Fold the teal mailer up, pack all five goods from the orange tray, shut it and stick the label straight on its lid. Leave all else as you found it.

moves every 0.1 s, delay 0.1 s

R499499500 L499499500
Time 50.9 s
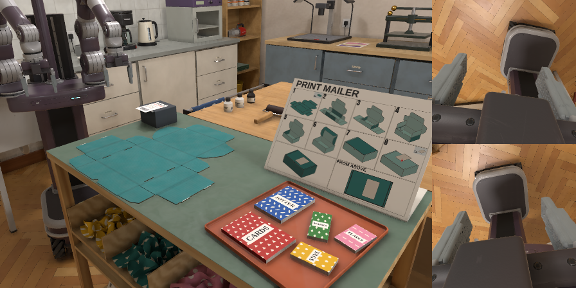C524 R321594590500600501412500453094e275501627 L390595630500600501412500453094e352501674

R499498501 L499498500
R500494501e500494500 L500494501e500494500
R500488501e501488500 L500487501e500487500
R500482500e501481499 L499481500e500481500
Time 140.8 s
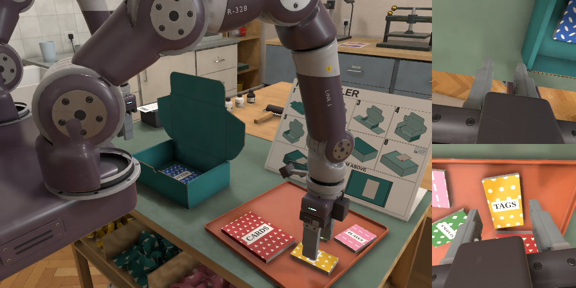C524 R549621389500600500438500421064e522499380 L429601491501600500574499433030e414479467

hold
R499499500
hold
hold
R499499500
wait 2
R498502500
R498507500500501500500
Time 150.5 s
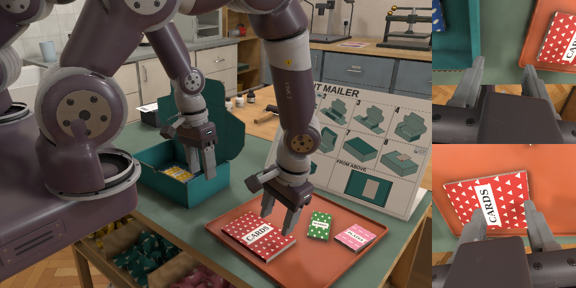C524 R530618401488598517564521426052e513495382 L492603434511599493566487426052e447487432

R500504494 L530509473496501498500
L529515476496501499500
L528521479496501499500
L525525482496501498500
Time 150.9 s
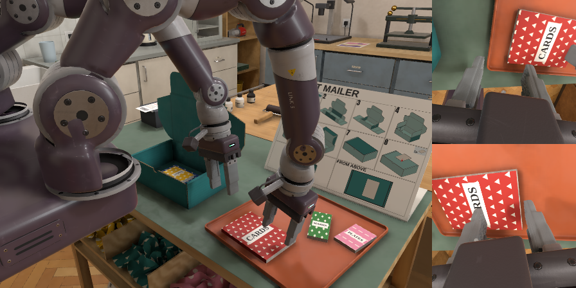C524 R531619399487598517566521428052e515498380 L506610423511598487565483426052e456499427

L520524486496500498500
L514518491
L508510494
L503504497
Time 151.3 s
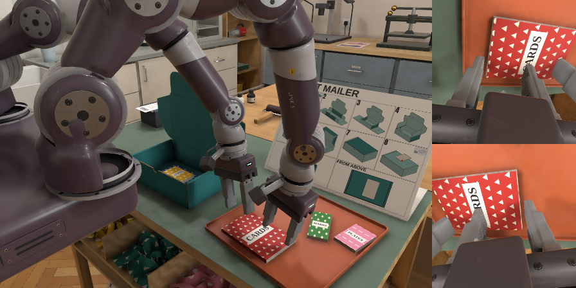C524 R531620399487598517566521428052e515498380 L513617419512598483565480427052e460508425

hold
hold
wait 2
L498499501
R498499500
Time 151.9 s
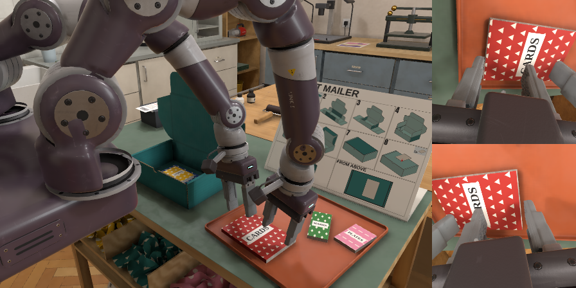C524 R531619399487598517566521428052e515498380 L513618419513598483565479427052e460509425

hold
hold
hold
R498502500 L498503500
R497507500499501500500 L498508500
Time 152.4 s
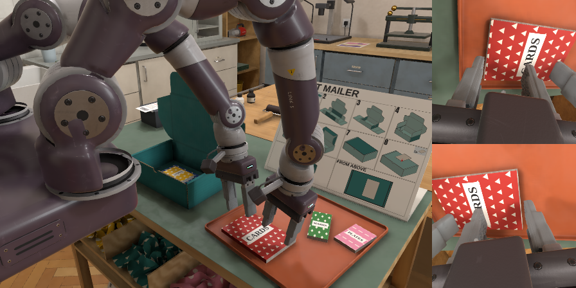C524 R531620399487598517566521428052e515498380 L513618419513598483565479427052e460510425

R496512500498501501500 L498514500
R497515500 L498517500
R498514501 L499515500
R497511501500501500500 L499512499
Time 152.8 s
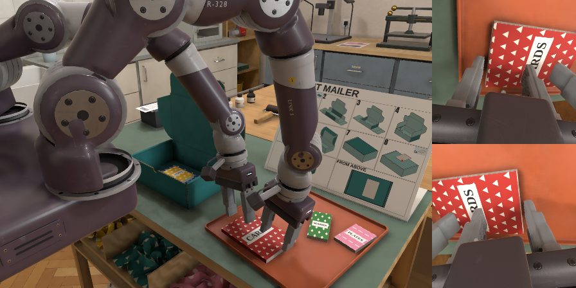C524 R530625399486598516565521427052e516503382 L513625419512598483565479427052e461515425

R496506502 L501506497
R495502503 L501503496
R496500504 L502499496
R496499504 L502499496
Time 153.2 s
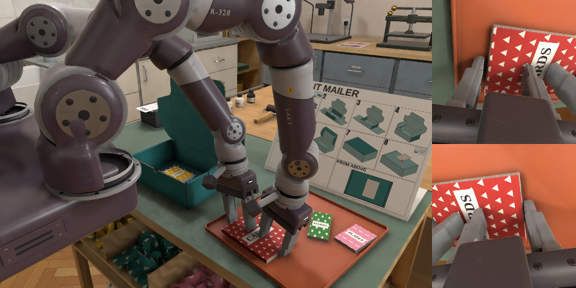C524 R529628400486598516565521426052e516505383 L514627418513598484565479427052e462517424

R497496503 L502496497
R496492503 L502492497
R496488502 L502487497
R496486502 L502485497
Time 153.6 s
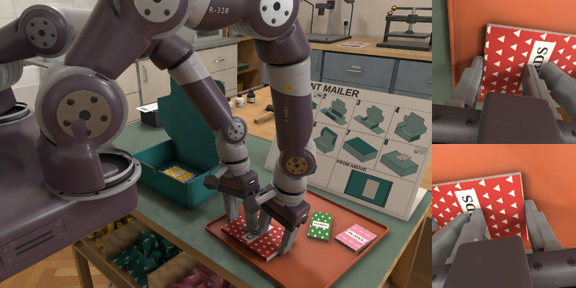C524 R529626401487598515565520426054e515502383 L514626417512598484565480427054e462516424

R496487502 L502486497
R496491502 L502490498
R496495502 L502493498
hold
